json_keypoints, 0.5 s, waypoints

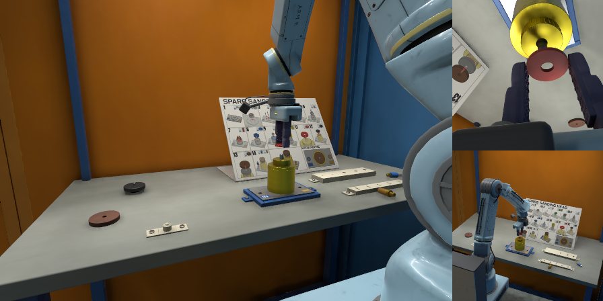R 486 -56 145, 0 0 -100, -98 19 0, 34. Camera -29 265 229, 93 -31 -18, -32 -95 -1
{"arm": {"points": [485.8, -56.5, 264.6, 512.4, -61.3, 144.5, 459.1, -51.2, 144.6]}}

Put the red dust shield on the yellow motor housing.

{"arm": {"points": [486.2, -57.3, 251.4, 496.1, -59.3, 131.4, 476.4, -55.5, 131.4]}}
